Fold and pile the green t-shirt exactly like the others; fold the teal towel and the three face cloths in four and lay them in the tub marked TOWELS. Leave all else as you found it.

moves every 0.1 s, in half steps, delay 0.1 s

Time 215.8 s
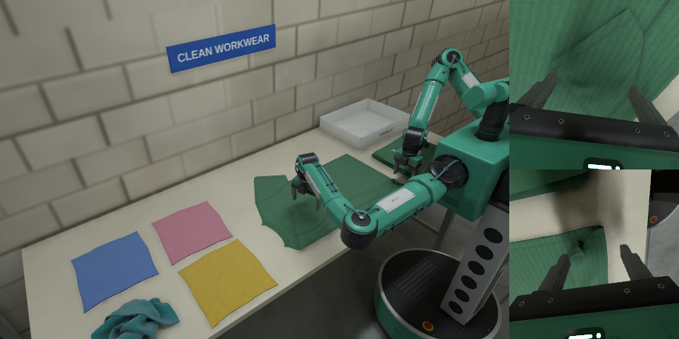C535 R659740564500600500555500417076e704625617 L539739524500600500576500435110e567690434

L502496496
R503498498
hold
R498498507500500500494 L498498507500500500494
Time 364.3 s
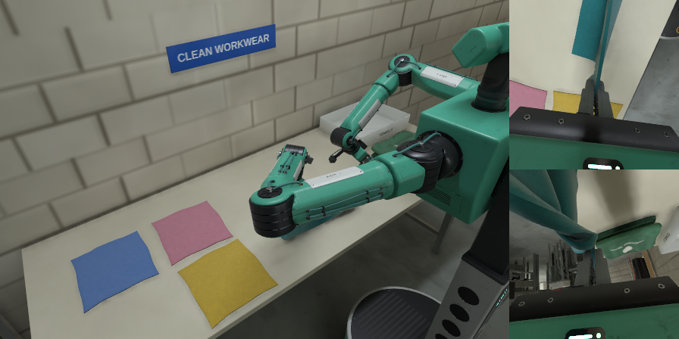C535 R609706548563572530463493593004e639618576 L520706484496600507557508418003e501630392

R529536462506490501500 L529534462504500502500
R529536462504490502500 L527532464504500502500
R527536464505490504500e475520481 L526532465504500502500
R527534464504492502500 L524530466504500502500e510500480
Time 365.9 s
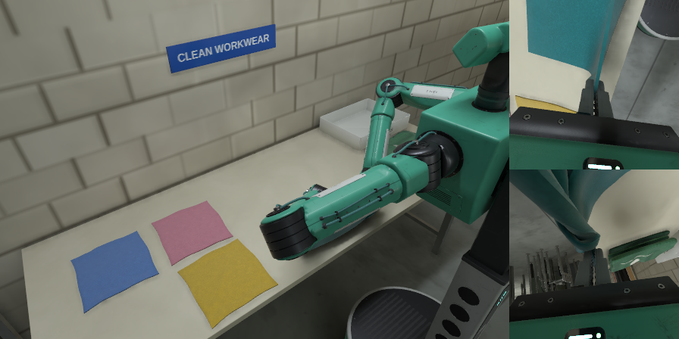C535 R625728525552570548447483583004e627636566 L534727463490598515556517419003e507631378

hold
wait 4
R499486511499500498500 L496486508498500501500
R493474521498500497500 L489474516497500500500
R488466527498502497500 L486466524496500498500
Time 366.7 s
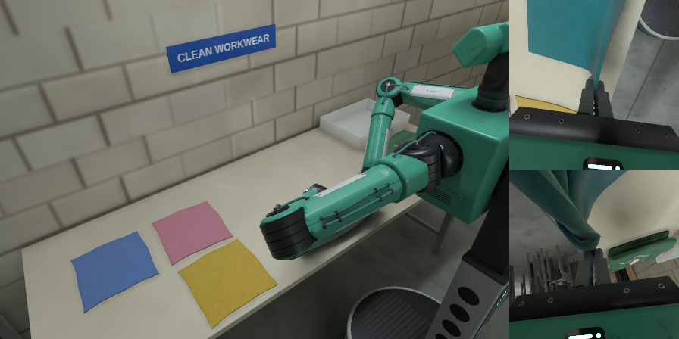C535 R624727526553570547448483584004e628635567 L534726463490599514556517419003e507631379

R486462531498502497500 L485462527495500496500
R486456534495502496500 L480456530495500496500
R484454538495502496500 L479454532495500496500
R482450539495502496500 L477450533495500496500
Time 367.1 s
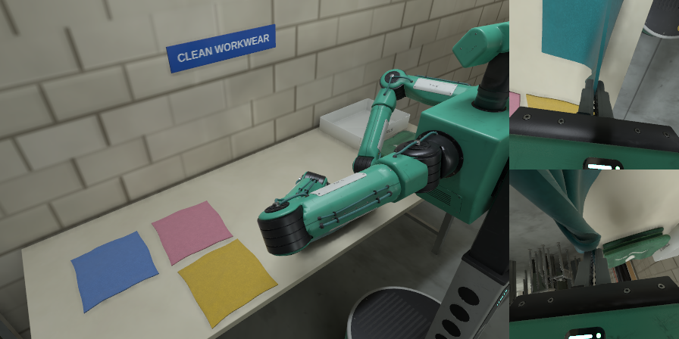C535 R621719532555571544449487585004e632628571 L530718469493599510556513418003e506631381

R482446542496502495500 L477448536495500496500
R482444542496504495500 L475444537496498498500
R482442542495506496500 L475442537496498498500
R483440543495506496500 L475440537495500496500
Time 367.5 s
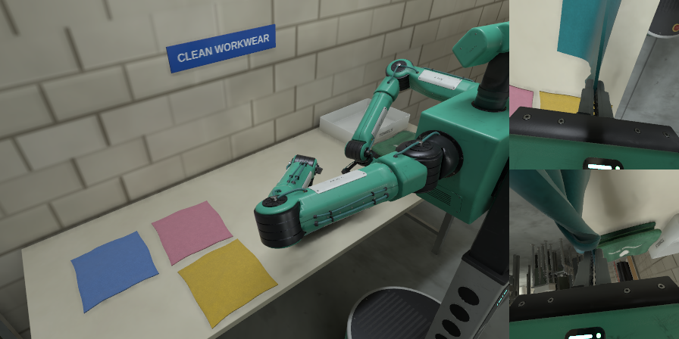C535 R616708540558571539451492587004e638620575 L525708477496600507557508418003e503630386

R485440542496506495500 L475438537495500496500
R487440538496508495500 L476438534496500498500
R487442535498508497500e515464503 L478440530
R489444534499508496500e507476499 L479442529497500500500e489482531
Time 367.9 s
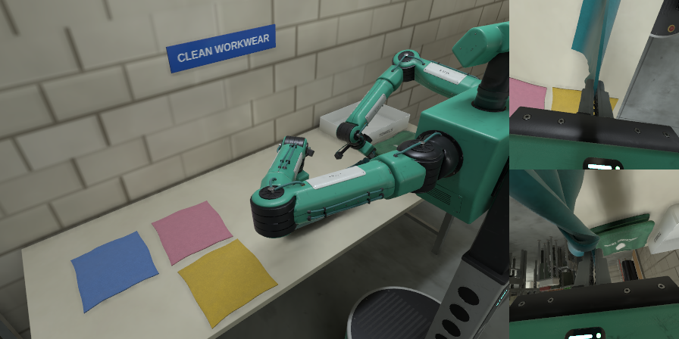C535 R611694549562572532457497590005e644610579 L519693486498600503556504418003e500628394

R490446533499508496500e511474501 L480444526496500498500
R492452532498508497500 L480448526
R494456528498508497500e512492506 L483452523497498500500
R496462524500506497500e514514512 L485458519497498500500
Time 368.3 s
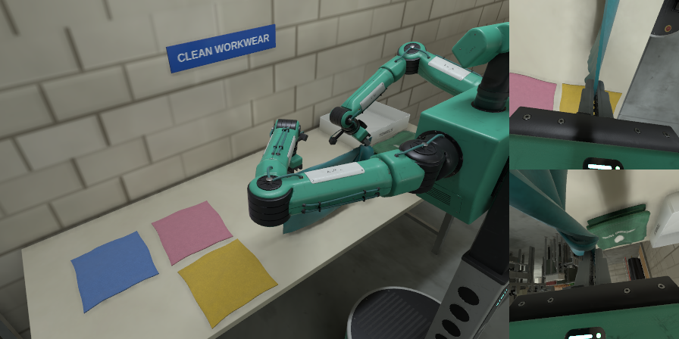C535 R608684555564572528462499592005e647606579 L515683491500600502556502417003e499625399

R499468521500506497500e515530516 L487464515
R503482513e509526511 L492480506
R506494508 L497492500
hold
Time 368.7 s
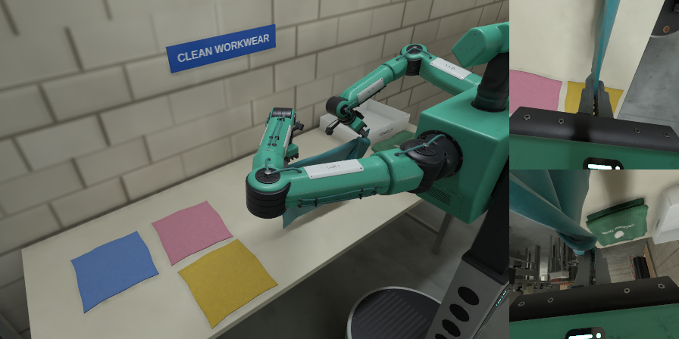C535 R606677559565572524465500594005e650609582 L513676495500600501557500418003e498623402

hold
hold
hold
hold
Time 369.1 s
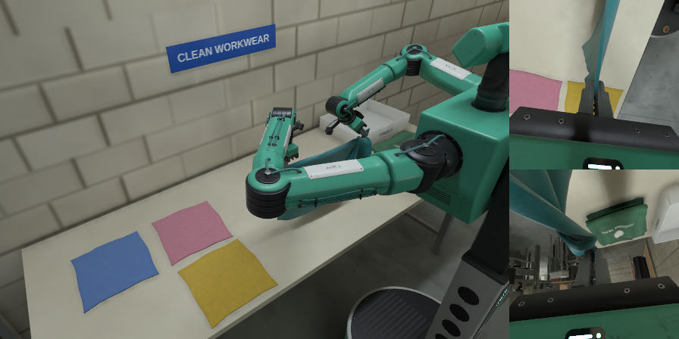C535 R606677559566571524465500594005e650609582 L513676495500600501556501417003e498623402

hold
hold
hold
hold
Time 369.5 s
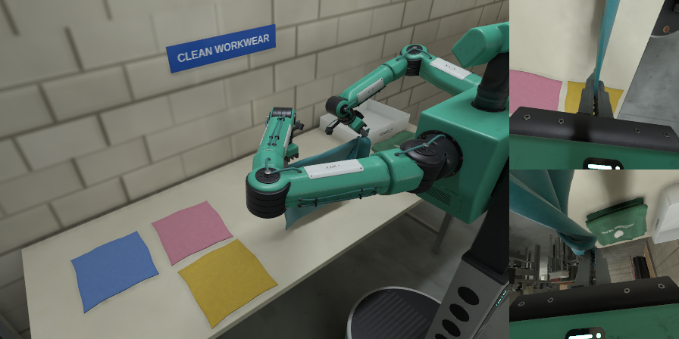C535 R606677559566571524465500594005e650609582 L513676495500600501556501417003e498623402

hold
hold
hold
hold
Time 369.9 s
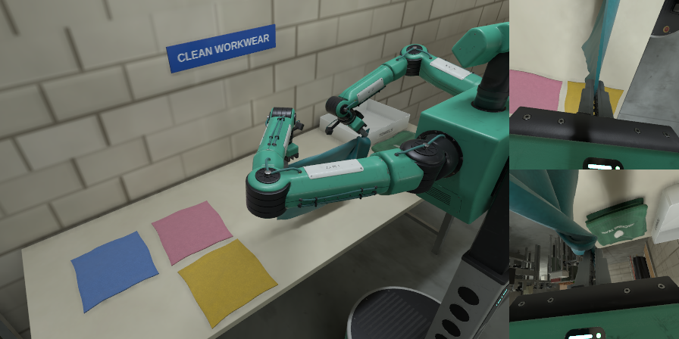C535 R606677559566571524465500594005e650609582 L513676495500600501556501417003e498623402

hold
hold
hold
hold
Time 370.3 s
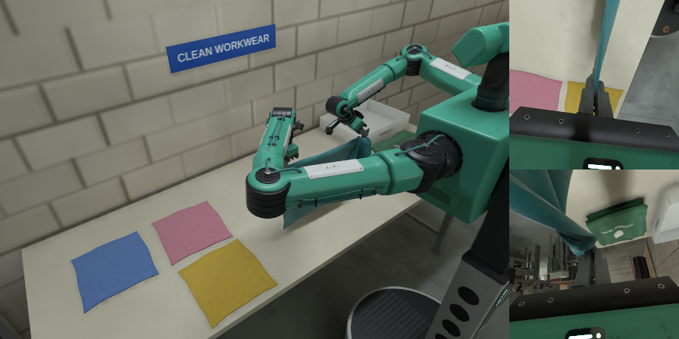C535 R606677559566571524465500594005e650609582 L513676495500600501556501417003e498623402

hold
hold
hold
hold
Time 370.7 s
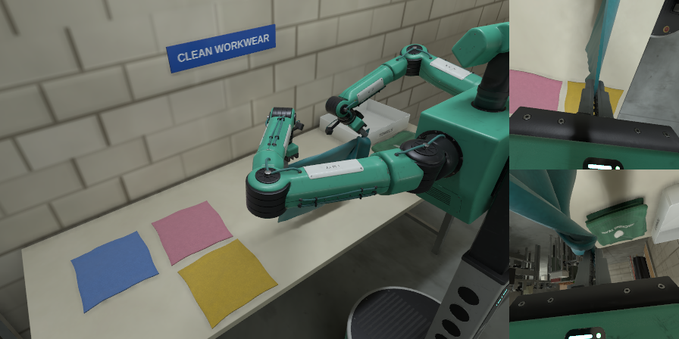C535 R606677559566571524465500594005e650609582 L513676495500600501556501417003e498623402

hold
hold
hold
hold
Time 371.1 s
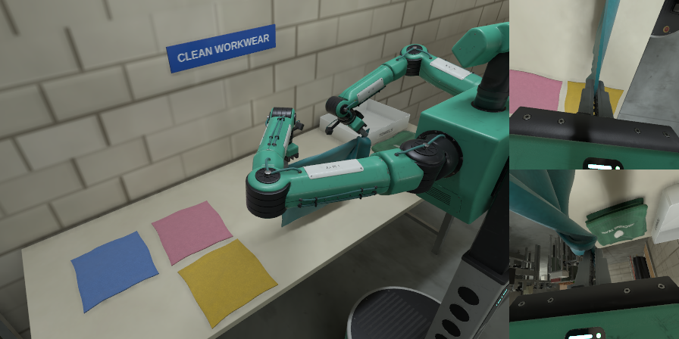C535 R606677559566571524465500594005e650609582 L513676495500600501556501417003e498623402

hold
hold
hold
hold
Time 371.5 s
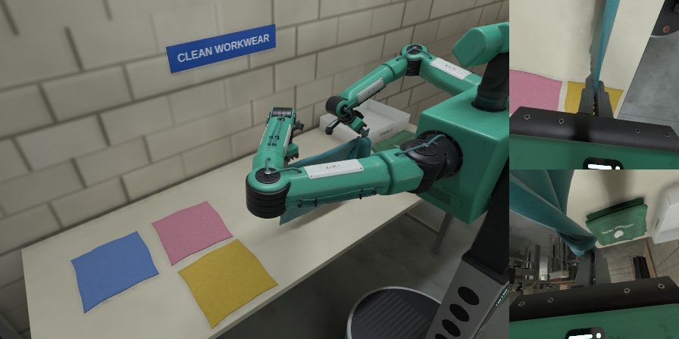C535 R606677559566571524465500594005e650609582 L513676495500600501556501417003e498623402

hold
hold
hold
hold
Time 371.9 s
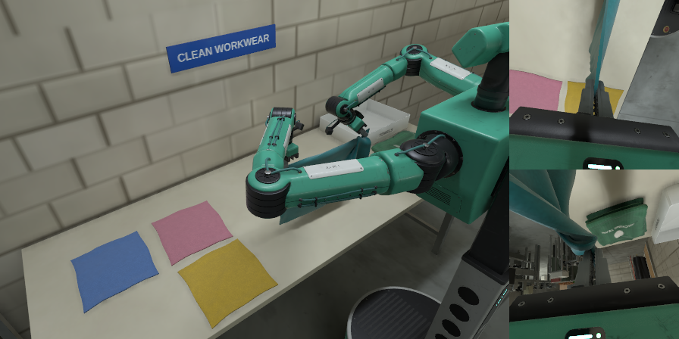C535 R606677559566571524465500594005e650609582 L513676495500600501556501417003e498623402

B502500500
B510500500
B522500501
R503504508 B533500502
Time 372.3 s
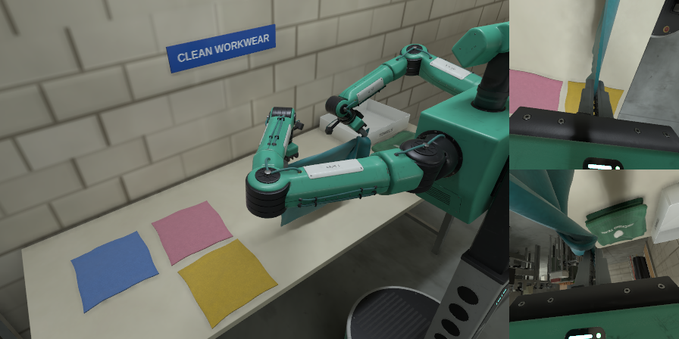C535 R605677560565572525465500594005e649609583 L513676496500600501556501417003e497623404

B541500502
B546501502
B545501502
B539500501
